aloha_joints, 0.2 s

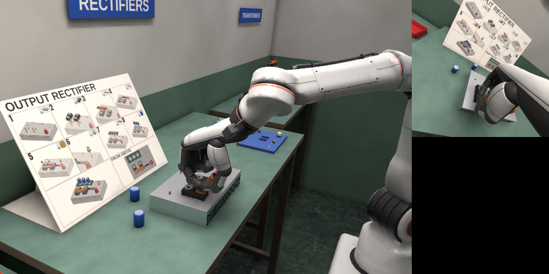R joints -48 -3 102 -56 75 47, 483 322 72, 1 -1 -100, 99 -15 1, 0, tips 23 57 154, 27 71 154, 9 64 89, -14 61 80, -31 59 72. Torso joints 256. Base. Camera 155 951 476, 43 -83 -36, -87 -48 6
[-0.844, -0.058, 1.773, -0.976, 1.314, 0.812, 0.00, 0.023, 0.057, 0.154, 0.027, 0.071, 0.154, 0.009, 0.064, 0.089, -0.014, 0.061, 0.080, -0.031, 0.059, 0.072, 0.256, 0.000, 0.000, 0.000]

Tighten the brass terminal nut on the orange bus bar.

[-0.824, -0.080, 1.795, -0.921, 1.250, 0.751, 0.00, 0.024, 0.051, 0.154, 0.025, 0.082, 0.155, 0.009, 0.060, 0.100, -0.014, 0.058, 0.087, -0.030, 0.057, 0.079, 0.256, 0.000, 0.000, 0.000]
